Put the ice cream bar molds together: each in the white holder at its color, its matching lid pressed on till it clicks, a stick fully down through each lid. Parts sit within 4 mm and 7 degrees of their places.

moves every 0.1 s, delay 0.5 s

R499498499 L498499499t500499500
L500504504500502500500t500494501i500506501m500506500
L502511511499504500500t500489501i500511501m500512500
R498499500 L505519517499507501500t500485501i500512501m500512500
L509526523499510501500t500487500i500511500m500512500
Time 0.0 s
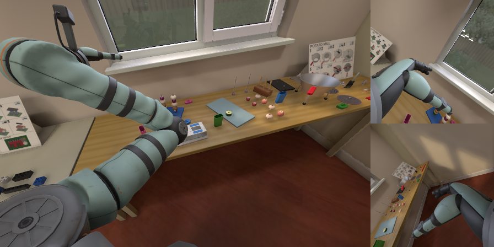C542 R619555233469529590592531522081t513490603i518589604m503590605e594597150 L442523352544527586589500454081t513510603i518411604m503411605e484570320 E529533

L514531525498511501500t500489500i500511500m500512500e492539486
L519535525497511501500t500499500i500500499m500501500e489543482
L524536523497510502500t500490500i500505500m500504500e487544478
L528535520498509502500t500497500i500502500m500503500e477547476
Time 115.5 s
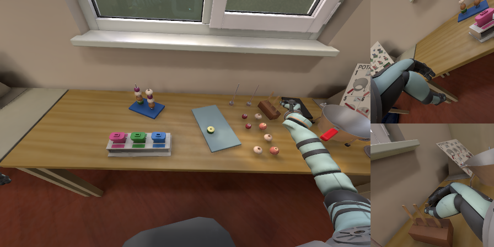C550 R631610379482534592598497520000t513535604i518544605m504545605e611599261 L375604273513599505530501405046t513490604i518432605m504432605e378575176 E488540

R500482498e508490500
R498474498e509489500
R494470497500499500500
R486472495500497500500
R476476493500495500500
R465483490500493500500e504498493
R457488487501491500500e502501491
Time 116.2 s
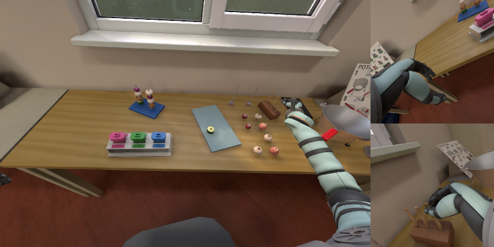C550 R630606379482534592598497520000t513535604i518544605m504545605e613597261 L375604273513599505530501405046t513490604i518432605m504432605e378576176 E488540

R451493486501489500500e500504491
R448495485500489500500e498506494
R448497485500489500500e497507496
R447496485500489501500e496507498
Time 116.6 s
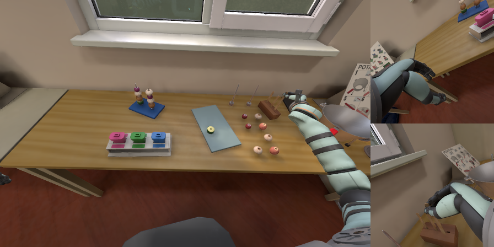C550 R624595378478534591597497524000t513534604i518544605m504545605e616594259 L375604273513599505530501405046t513490604i518432605m504432605e378575176 E488540

R447496485500488501500e494506500
R447495485501488500500e493506503
R447495485501489500500e492507506
R447496486500489501500e491507508
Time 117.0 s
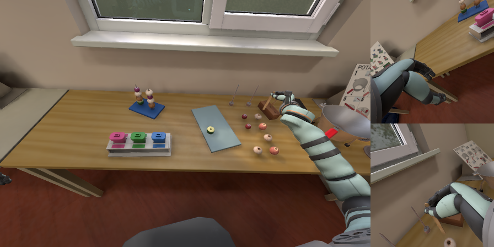C550 R600591371464534587592496539000t513534604i518544605m504545605e616596256 L375604273513599505530501405046t513490604i518432605m504432605e378576176 E488540

R447495486500488501500e489507510
R448494485500488500500e488507512
R448494485500489500500t502510497e486508514
R448494486500489501500e483507516
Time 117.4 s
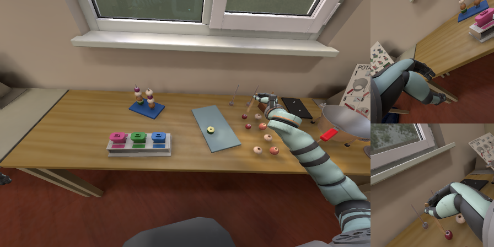C550 R579590366452534581585496552000t513534604i518544605m504545605e614599256 L375605273513599505530501405046t513490604i518432605m504432605e378576176 E488540

R448494486500488501500e481507517
R448494486500488500500e479507518
R448494486500489500500e477507519
R448494485500489500500e475506519
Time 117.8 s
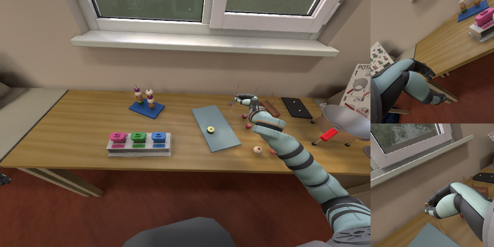C550 R556589360439533572576496565000t513534604i518544605m504545605e609602260 L375604273513599505530501405046t513490604i518432605m504432605e378576176 E488540

R448494485500489501500e473506519
R448494486500489501500e471505519
R448495486500489500500e470503518
R448495486500488500500e469501517
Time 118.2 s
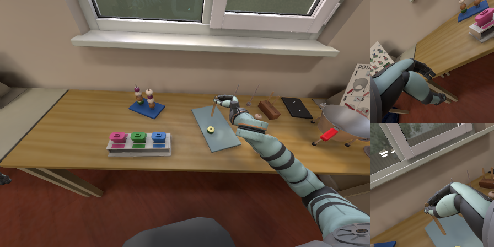C550 R529586353427533560562497578000t513535604i518545605m504545605e598607270 L375604273513599505530501405046t513490604i518432605m504432605e378576176 E488540

R449495486500488500500e468500516
R449496486500489501500e468499516
R448497487500490501500e467497515
R448498487500490500500e467496513
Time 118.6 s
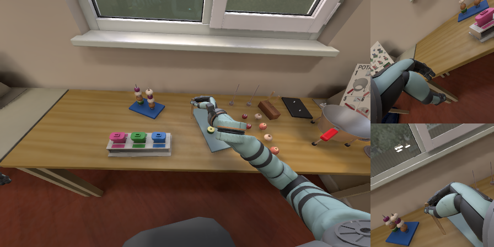C550 R508585347419533549551497586000t513535604i518545605m504545605e588609276 L375604273513599505530501405046t513490604i518432605m504432605e378575176 E488540

R449499486500489500500e467495512
R449501487499489501500e468494511
R449503487499489501500e468492510
R450504487500490500500e468490508
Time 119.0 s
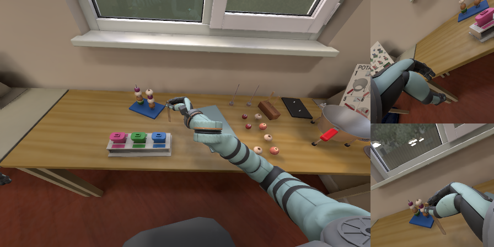C550 R482583341412533534534497594000t513535604i518545605m504545605e570609285 L375605273513599505530501405046t513490604i518432605m504432605e379576176 E488540

R454504489500491500500e470490506
R460504490500492501500e474490505
R469504492500494501500
R479503495499496500500
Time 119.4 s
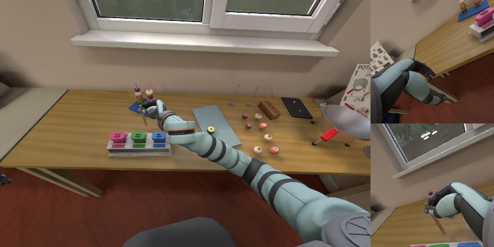C550 R461583335408533521521497598000t513535604i518545605m504545605e559607288 L376604273513599505530501405046t513490604i518432605m504432605e379575176 E488540

R491501498500498500500
R499500499500499500500
hold
R502498500
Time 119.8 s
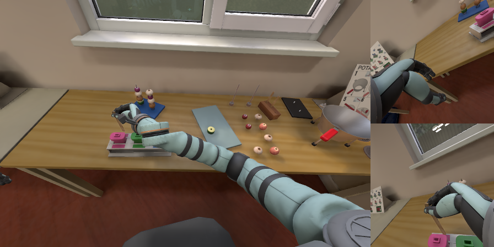C550 R440586330406532508507497600000t513535604i518545605m504545605e546603291 L376605273513599505530501405046t513490604i518432605m504432605e379576176 E488540

hold
R502500501499501501500
R503502501
R503503501499501500500
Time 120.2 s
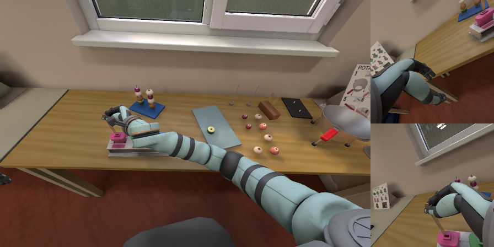C550 R434587329406533504503497600000t513535604i518545605m504545605e542602292 L376605273513599505530501405046t513490604i518432605m504432605e379576176 E488540

R502504500
R501504500
R501504499
R501504499
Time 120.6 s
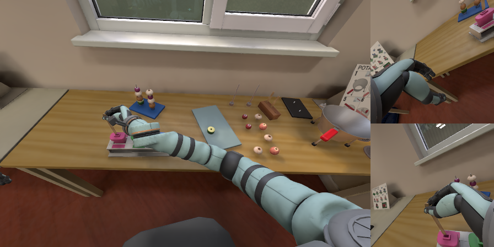C550 R434588329405532504504498600000t513535604i518545605m504545605e542602291 L376605273513599505530501405046t513490604i518432605m504432605e379576176 E488540

R501503499
hold
hold
hold
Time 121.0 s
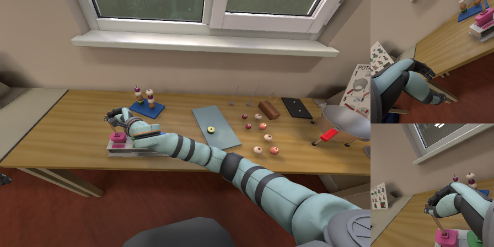C550 R434590330405532505505499600000t513535604i518545605m504545605e543603291 L376605273513599505530501405046t513490604i518432605m504432605e379576176 E488540

R501501499t501511495
R501504499
R502509500e502502499
R502514500e503503498
R501517500e503505496
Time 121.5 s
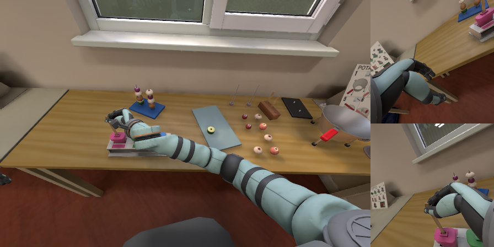C550 R434592329405532505505499600000t513535604i518545605m504545605e543604290 L376605273513599505530501405046t513490604i518432605m504432605e379576176 E488540

R501519499e502506494
R501520499e502506494
R501519499e501505494
R501517499e500505494
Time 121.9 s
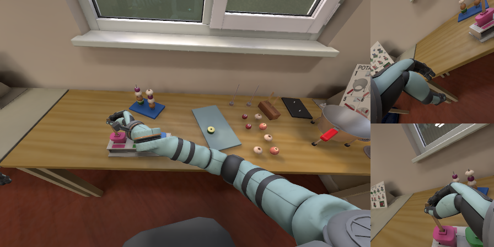C550 R434596330405532505505499600000t513535604i518545605m504545605e544605289 L376605273513599505530501405046t513490604i518432605m504432605e379576176 E488540

R501514499e500504495
R501511500
R501506500
R501503499
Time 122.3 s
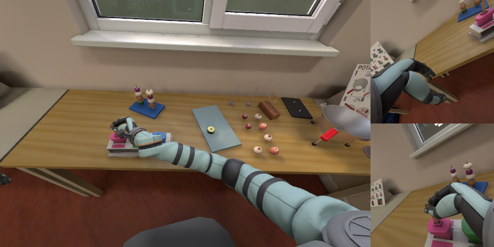C550 R434604329405532505505499600000t513535604i518545605m504545605e545607287 L376605273513599505530501405046t513490604i518432605m504432605e379575176 E488540

hold
hold
hold
R501496500t499505498i500496498m500498499
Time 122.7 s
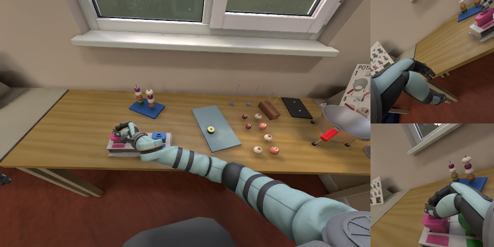C550 R434610329405532505504499600000t514535604i518545605m504545605e545609285 L376605273513599505530501405046t513490604i518432605m504432605e379576176 E488540

R501492500t499500500i500499500m500499500
R501492500t500499500i500501500m500501500
R501494499t500499500i500502500m500502500
Rt500498500i500502500m500503500
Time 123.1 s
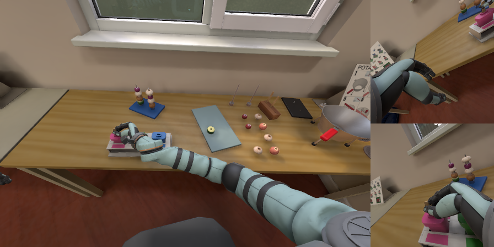C550 R434610329405532505504499600000t516535604i518545605m504545605e545609285 L376605273513599505530501405046t513490604i518432605m504432605e379576176 E488540

R501496499t500498500i500503500m500503500
R501497499t499492500i500507500m500507500
hold
Rt498494500
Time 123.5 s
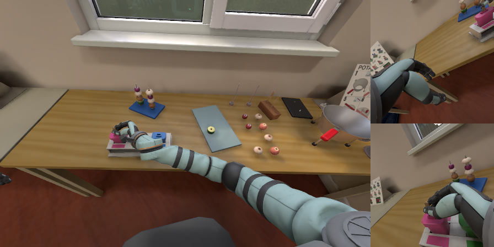C550 R434608329406532505505499600000t515534604i518546606m504546605e545609285 L376605273513599505530501405046t513490604i518432605m504432605e379575176 E488540

hold
R502497499t499498500
R505492499
R509487500
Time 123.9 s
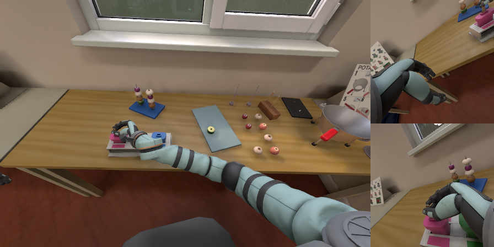C550 R434608329405532505505499600009t514529604i518551605m504551605e545609285 L376605273513599505530501405046t513490604i518432605m504432605e379576176 E488540

R517485502500502500500e512498505
R526485504500504500500e518501503
R536488506500506500500e524505498
R543492509500508501500e528507494
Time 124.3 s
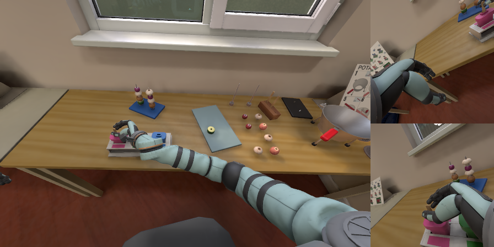C550 R435607329405532505505499600017t513525604i518554605m504554605e545609285 L376605273513599505530501405046t513490604i518432605m504432605e379576176 E488540

R549495511501509501500e532508491
R553499512501510500500e534508488
R554501513500511500500e534506486
R554500514500511500500e533504485
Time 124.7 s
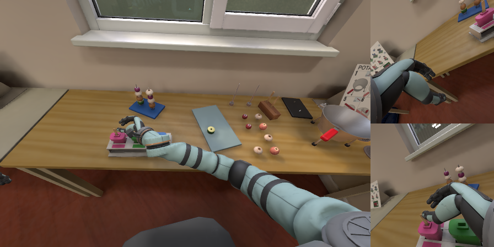C550 R443602331406533508509499600017t513524604i518554605m504554605e550608286 L376605273513599505530501405046t513490604i518432605m504432605e379575176 E488540

R554501514500511500500e532503485
R554501513500511500500e532502485
R554501513501511500500e531500484
R554501514501512500500e530498484
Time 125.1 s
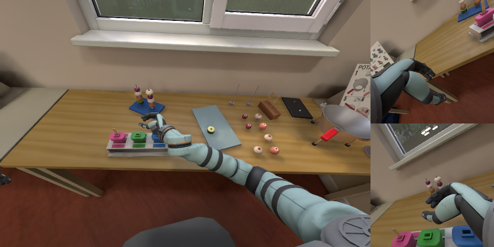C550 R468601337408532523524499597017t513524604i518554605m504554605e568612281 L376604273513599505530501405046t513490604i518432605m504432605e379576176 E488540

R555501514500512500500e528496484
R554501514500511500500e527495483
R554501513500511500500e525494484
R554501513500511500500e524493484
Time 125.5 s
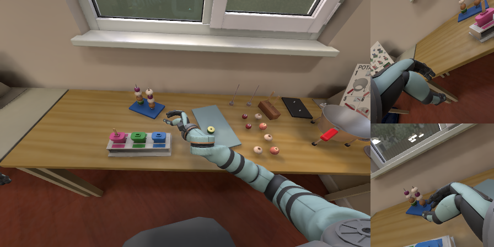C550 R491601343413532538539499592017t513524604i518554605m504554605e582613274 L376604273513599505530501405046t513490604i518432605m504432605e379575176 E488540

R554501514500512500500e522493485
R553501514500512499500e520492486
R553501513500511499500
R553500513501511500500e510500483
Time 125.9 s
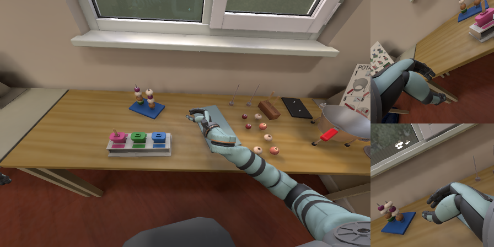C550 R512602349420533550552499585017t513524604i518554605m504554605e592611269 L375605273513599505530501405046t513490604i518432605m504432605e378576176 E488540

R553500513501512500500e506502484
R553501513500512500500e508497488
R553501514500511500500e510493492
R553501514500511500500e509494494
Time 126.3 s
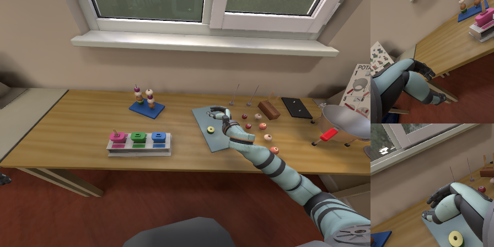C550 R535603355429533562566498575017t513524604i518554605m504554605e602608262 L375605273513599505530501405046t513490604i518432605m504432605e378576176 E488540

R553501513500512500500e508494496
R552501513500512499500
R552500514500511499500e498502499
R553501514500511500500e497503501
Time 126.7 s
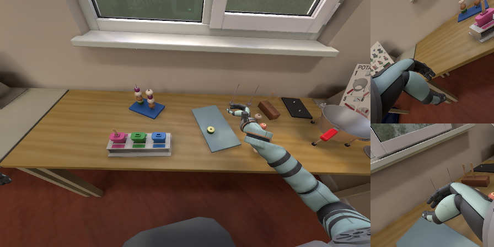C550 R559604361440533573577498564017t513524604i518554605m504554605e607606255 L375605273513599505530501405046t513490604i518432605m504432605e378576176 E488540

R552501513500512500500e500499504
R552501513500512499500e502496508
R552501514500511499500e501495510
R551500514500511500500e500494512
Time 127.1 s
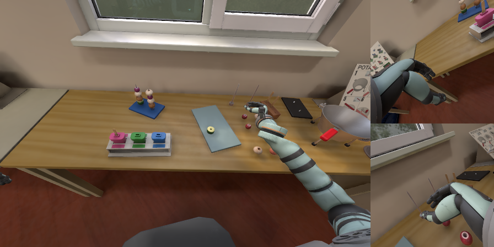C550 R585605369455534583587498549017t513524604i518554605m504554605e611603253 L375605273513599505530501405046t513490604i518432605m504432605e378576176 E488540

R548500512500511500500e500494514
R542500511500509500500e499494514
R532500509500507500500e498496513
R522499506500506499500e498497510
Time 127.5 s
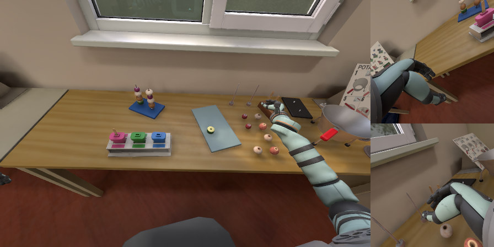C550 R606605374468534588593497535017t513524604i518554605m504554605e612602254 L375604273513599505530501405046t513490604i518432605m504432605e378575176 E488540

R512499503e498499506
hold
hold
hold
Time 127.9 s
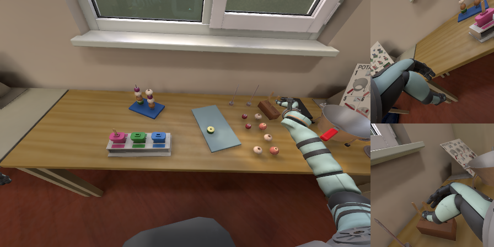C550 R628606380481534592598497521017t513524604i518554605m504554605e612598261 L375604273513599505530501405046t513490604i518432605m504432605e378576176 E488540

hold
hold
hold
hold
R497501505
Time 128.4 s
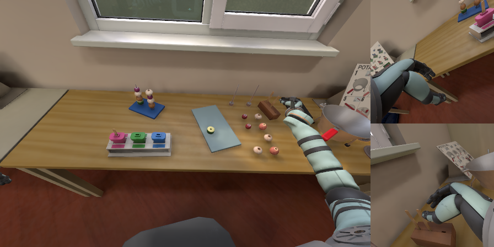C550 R631606381484534593598497518017t513524604i518554605m504554605e612598262 L375604273513599505530501405046t513490604i518432605m504432605e378576176 E488540

R495503511
R495504513
R496505513
R497504510
R498503507
hold
